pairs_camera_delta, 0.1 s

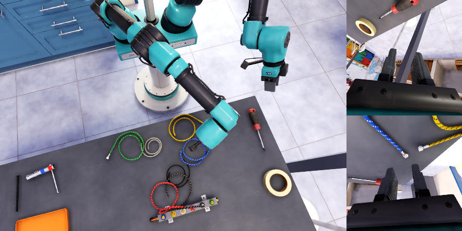R 173 64 849, 25 2 97, -74 -64 20, 30. L 388 -119 782, 27 71 65, 56 -67 49, 30. Camera 1769, -2 -32 -95

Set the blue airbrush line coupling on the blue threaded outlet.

R: position x=+10 y=-1 z=+15 rotation rx=+5.9 ry=+5.8 rz=-2.1 | L: position x=+0 y=+0 z=+0
